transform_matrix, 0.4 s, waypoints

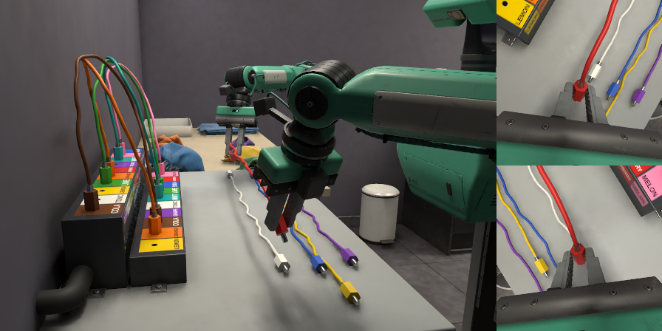R 571 -262 99, 16 38 -91, 93 -38 0, 19. L 578 298 108, 15 -39 -91, -93 -36 0, 19. Base. Camera 727 880 335, -16 -96 -23, -99 17 0
right matrix: 0.342 0.927 0.155 0.571 0.847 -0.376 0.376 -0.262 0.407 0.003 -0.913 0.099; gripper: 0.019
left matrix: 0.325 -0.934 0.147 0.578 -0.850 -0.357 -0.387 0.298 0.413 0.001 -0.911 0.108; gripper: 0.019
base: 0.000 0.000 0.000

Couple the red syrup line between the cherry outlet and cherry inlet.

right matrix: 0.420 0.798 0.432 0.611 0.559 -0.602 0.570 -0.284 0.715 0.002 -0.699 0.108; gripper: 0.000
left matrix: 0.416 -0.805 0.423 0.611 -0.563 -0.593 -0.576 0.232 0.715 0.001 -0.700 0.135; gripper: 0.000
